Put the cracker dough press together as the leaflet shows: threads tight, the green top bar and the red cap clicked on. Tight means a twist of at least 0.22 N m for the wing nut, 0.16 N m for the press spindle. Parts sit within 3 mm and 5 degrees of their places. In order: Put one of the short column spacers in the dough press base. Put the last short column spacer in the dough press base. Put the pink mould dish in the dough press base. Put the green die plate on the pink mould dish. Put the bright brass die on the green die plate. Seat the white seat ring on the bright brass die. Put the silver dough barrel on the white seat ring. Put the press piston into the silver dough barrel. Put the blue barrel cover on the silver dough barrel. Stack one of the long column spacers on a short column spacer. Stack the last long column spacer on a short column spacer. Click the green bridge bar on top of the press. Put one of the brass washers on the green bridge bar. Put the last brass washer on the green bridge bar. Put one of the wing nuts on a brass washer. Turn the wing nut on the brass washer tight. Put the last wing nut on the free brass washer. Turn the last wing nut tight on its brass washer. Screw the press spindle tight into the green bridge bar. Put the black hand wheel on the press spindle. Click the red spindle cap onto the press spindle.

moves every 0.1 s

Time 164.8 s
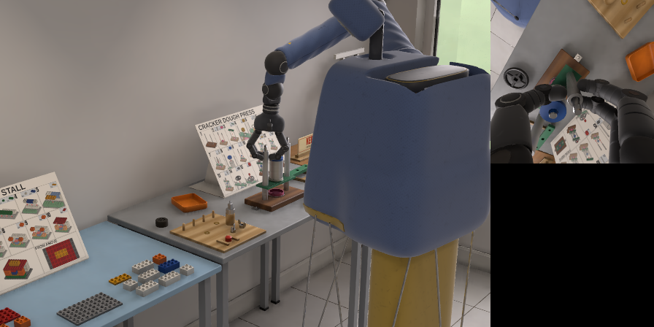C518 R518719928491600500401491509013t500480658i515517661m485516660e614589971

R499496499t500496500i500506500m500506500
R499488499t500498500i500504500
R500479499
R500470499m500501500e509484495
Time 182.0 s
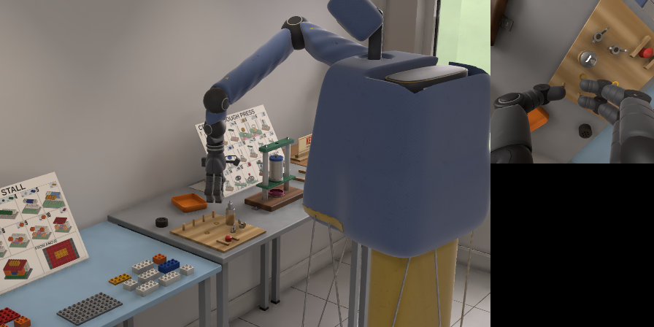C518 R473745883501600500481500402020t500478659i515521660m485520660e547607947

R498529478500509501500
R502520486500506501500
R503509493
R501502497
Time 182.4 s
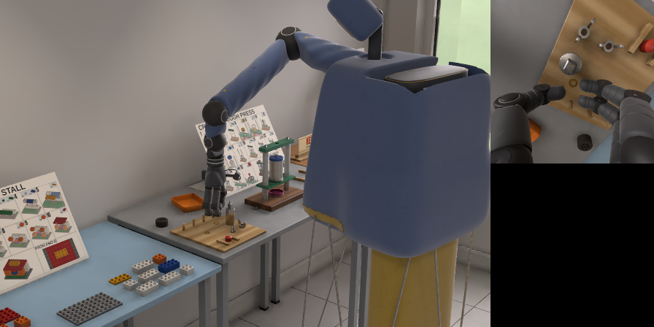C518 R474752878500600500474500403020t500478659i515521660m485520660e542616945

R500499499
hold
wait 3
R500500499e500499500
hold
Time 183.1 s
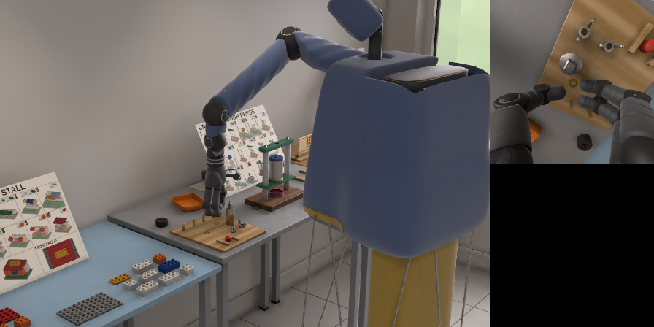C518 R474753878500600500474500403020t500478659i515521660m485520660e542616945

R500499499
hold
hold
R499504499
R499510499
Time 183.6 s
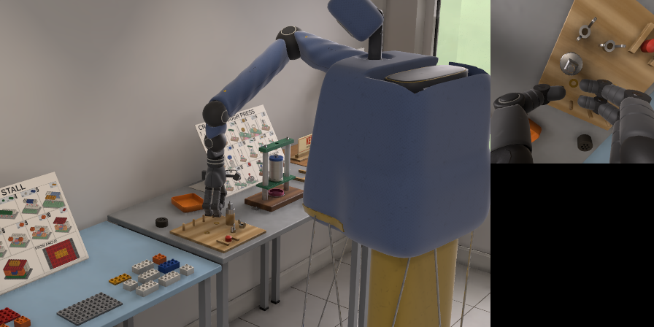C518 R474753878500600500474500403020t500478659i515521660m485520660e542617945

R499515499
R499516499
R500514498
R501510499
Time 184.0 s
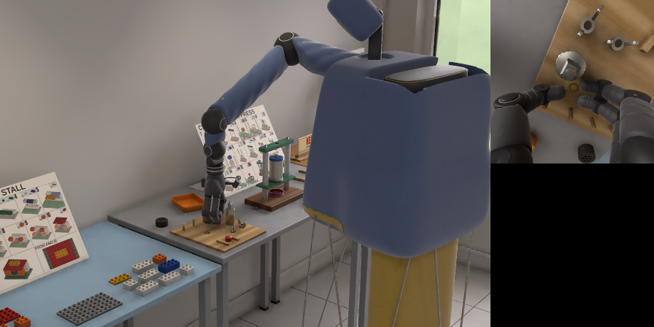C518 R473760878500600500474500403020t500478659i515521660m485520660e540622945

R501505499
hold
hold
Rt500504500i500496500m500496500
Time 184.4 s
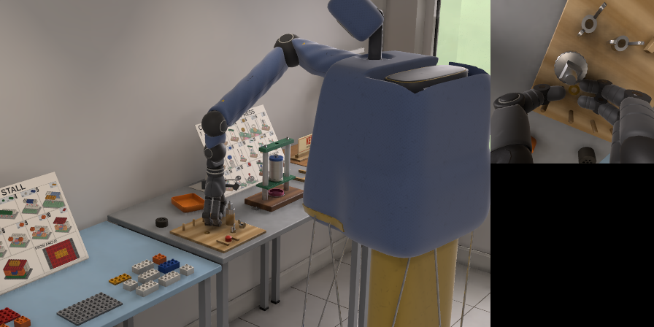C518 R473762878500600500474500403020t500478658i515520660m485520660e540623945

Rt500505500i500495500m500495500
Ri500495500
Rt500504500i500495500m500495500
Rt500503500i500495500m500495500
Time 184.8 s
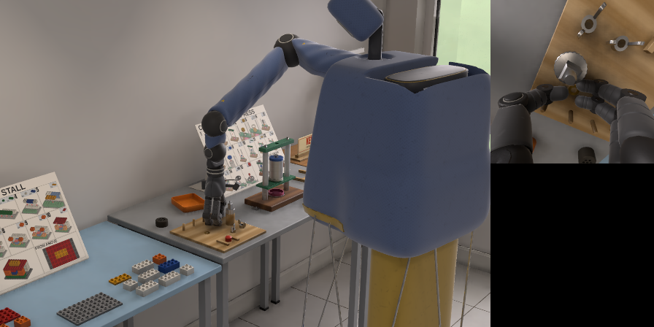C518 R473762878500600500474500403010t500483658i515515660m485516660e540623945

Rt500503500i500495500
Rt500504500i500495500m500495500
Rt500499500i500495500m500495500
Ri500495500
Rt500501499i500499499m500499499
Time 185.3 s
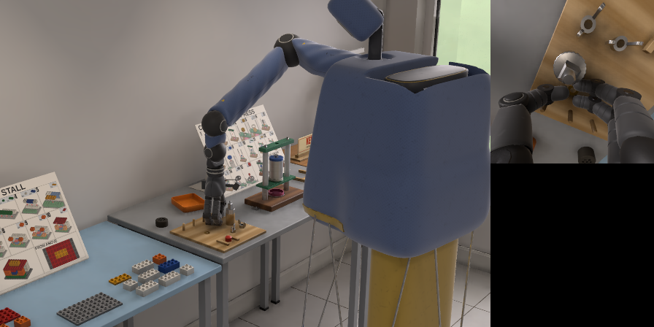C518 R473761878500600500474500403005t500483659i515510661m485511661e540623945

Rt500504499i500498499m500499499
Rt500506498i500497498m500498498
Ri500497498
hold
hold
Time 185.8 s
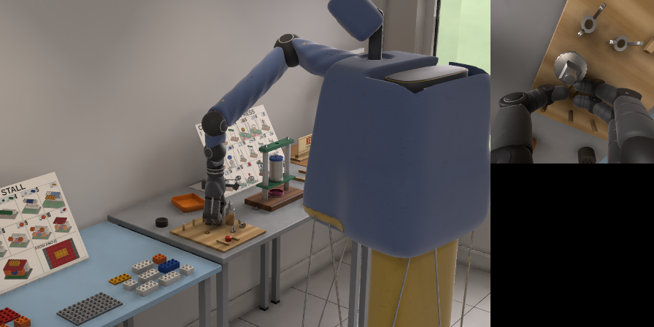C518 R473762878500600500474500403005t500484659i515511661m485512660e540623945

R500489499e502493501
R500477501e505483502
R499466507500501500500e510478505
R500460515e516474508
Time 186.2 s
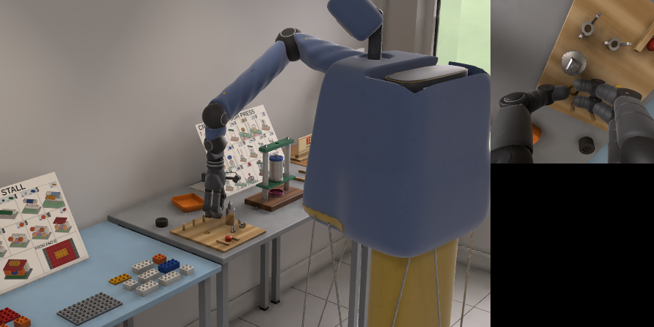C518 R473753880500600500474500404005t500484659i515511661m485512660e543616946

R503458526500501500500e525472514
R509458534e532471517
R518459539e539472520
R525460539e544474521
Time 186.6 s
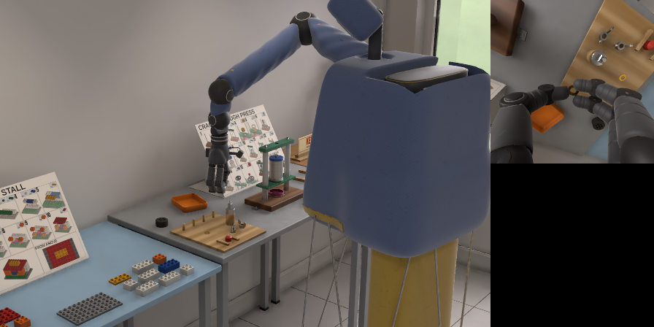C518 R478735894499600500473500404004t500484659i515511661m485512660e557603953

R528461540e548475521
R530463539e549475518
R529463540e549476515
R528462540e548478513
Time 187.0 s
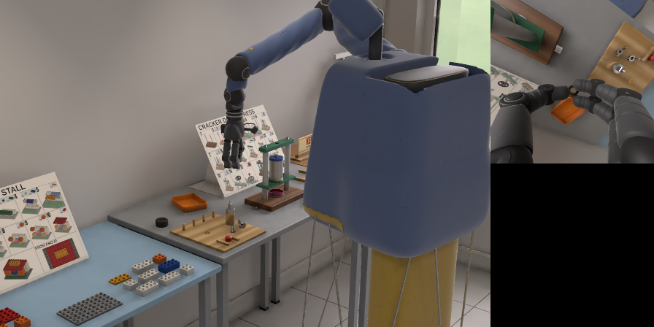C518 R489720910499600500473499404004t500484659i515511661m485512660e579591962

R528463541e549479511
R530465540e549482509
R534471539e550487509
R538478539500500499500e552492509
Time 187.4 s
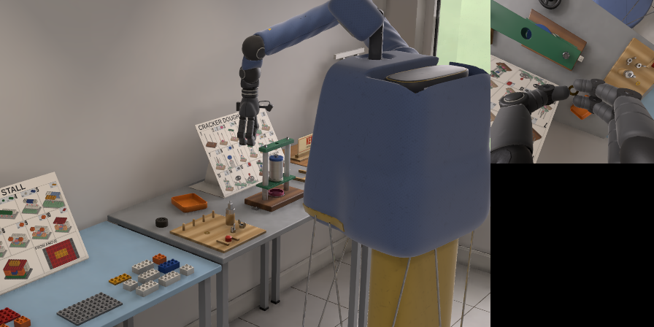C518 R502705929499600500473500404004t500484659i515511661m485512660e602583966

R543486538e553496508
R547492536e555501508
R547497533e553506507
R543501529e547507505
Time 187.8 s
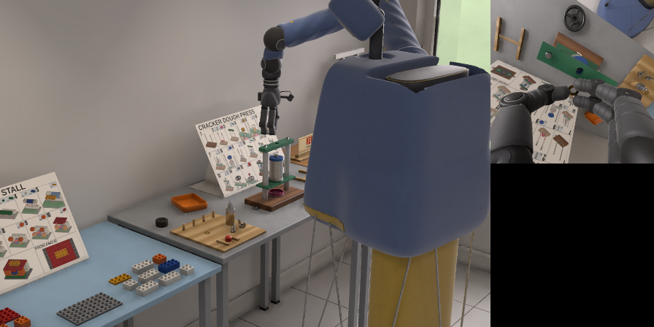C518 R525700948499600499473499404004t500484659i515511661m485512660e627582969

R534504522500499499500
R522503514
R510501506
R502499500
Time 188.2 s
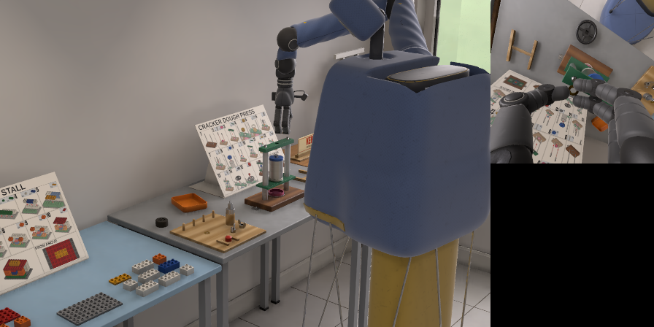C518 R536702955499600499474499403004t500484659i515511661m485512660e639585970

hold
hold
hold
R502500498501500499500
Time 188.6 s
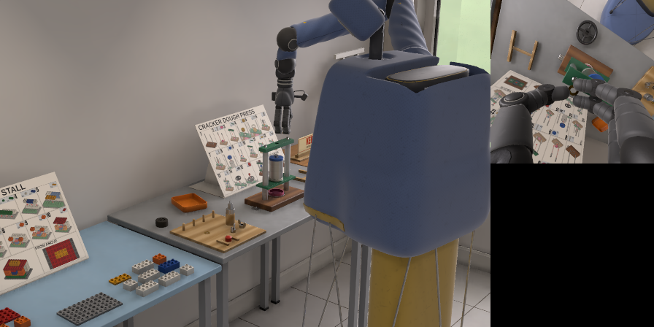C518 R536702955500600499474499403004t500484659i515511661m485512660e639585970

R504500497
R504500497
R504500497500500499500
R504501496
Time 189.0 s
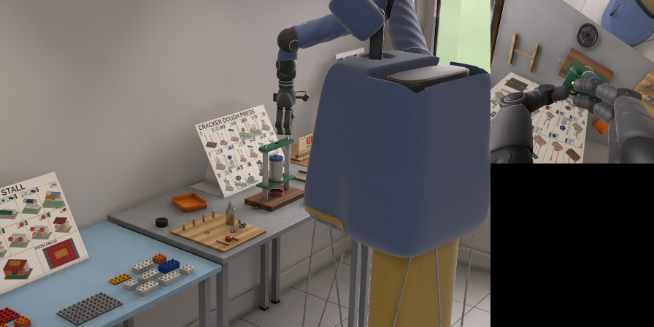C518 R537702955501600500474500403004t500484659i515511661m485512660e639585970

R503501496501500499500
R503501497
R502501498
R501502499500500499500
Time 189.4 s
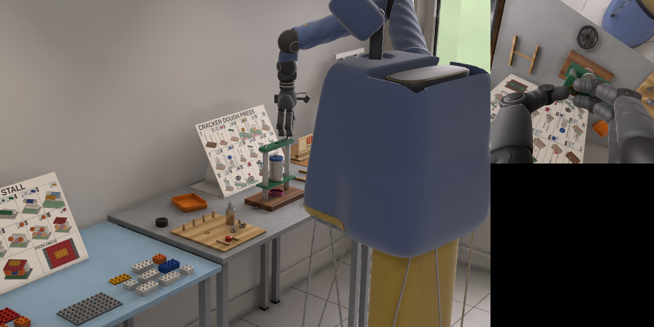C518 R539704954502600501474501403004t500484659i515511661m485512660e639585971

R500503499
R500504498
R500504498
R500504498
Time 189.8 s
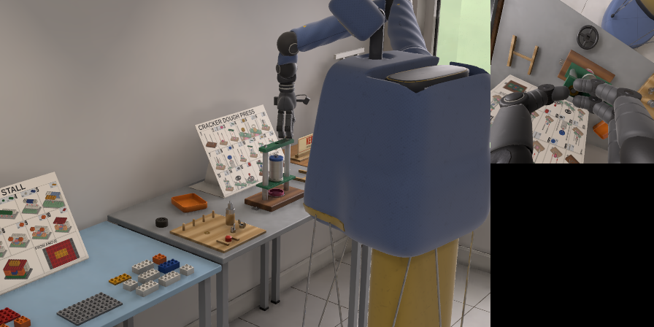C518 R539706954503600501474501403004t500484659i515511660m485512660e638586971

R500505499
R500503499
hold
hold
hold
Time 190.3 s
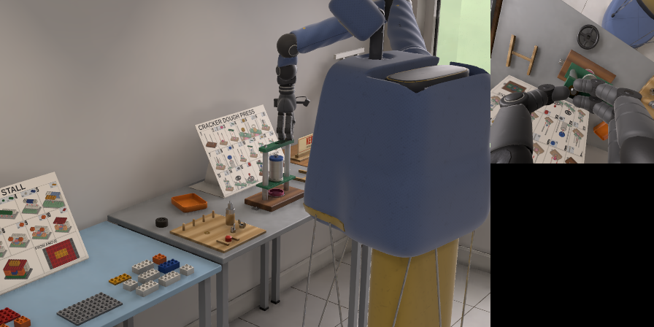C518 R539707954503600501474501403004t500484659i515511660m485512660e637587971

Rt500501498i500500499m500500499
Rt500498499i500505500m500504500
R500498498t500496500i500507500m500506500
Ri500508500m500506500
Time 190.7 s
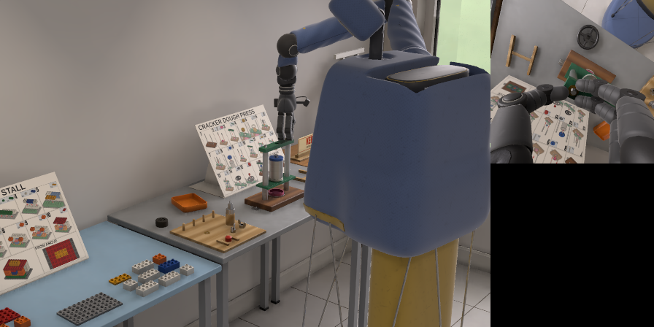C518 R539707954503600501474501403009t500483658i515514660m485515660e637587971

R500496499t500497500i500504500
R500489499t500497500i500504500m500504500e503494498
R499481497i500502500e503490496
R492480491e495490496
